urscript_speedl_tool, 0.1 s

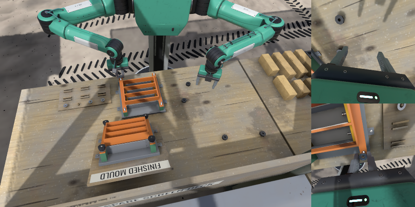R -194 859 738, 0 100 0, -98 0 -19, 21. L 290 837 663, 0 100 0, 96 0 -28, 81. Base. Camera 953, 1 84 54, 100 -1 0

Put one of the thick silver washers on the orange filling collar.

speedl(in_tool([-0.002, 0.004, 0.055, 0.00, 0.00, 0.00]), a=5) # right
rq_move(254) # right
speedl(in_tool([0.000, 0.000, 0.000, 0.00, 0.00, 0.00]), a=5) # left
rq_move(68) # left
set_base([0.000, 0.000, 0.00])
